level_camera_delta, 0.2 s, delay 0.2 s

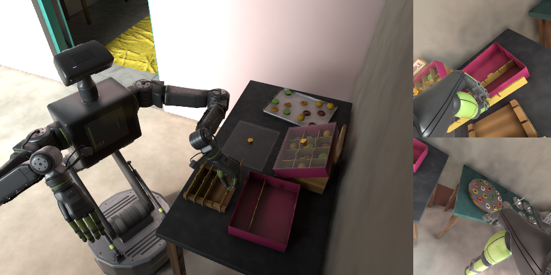R -357 816 506, 0 100 0, 69 0 -73, 96, tips 15 -12 123, 21 106 124, 4 106 125, -13 107 122, -28 104 102. L 69 948 730, 6 100 -4, -91 7 40, 0, tips 15 -40 124, 24 -54 126, 6 -54 125, -10 -41 58, -21 -40 53. Base. Camera 1053, -1 69 72, 100 2 0

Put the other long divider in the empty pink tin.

R501500499 L555471459501492499500t501490497i499506498m499506497r500499498l500499499
